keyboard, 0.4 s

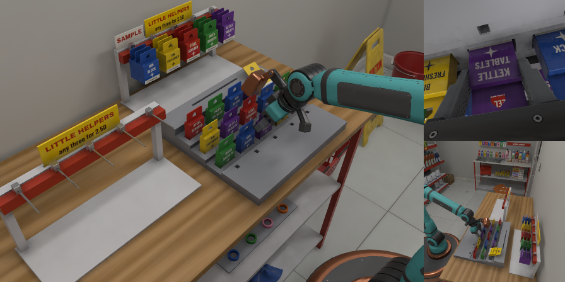R 176 793 948, -35 87 34, -69 0 -72, 57. Camera 854, 1 68 74, 100 -2 0

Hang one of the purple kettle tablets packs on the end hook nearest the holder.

> r25 x2
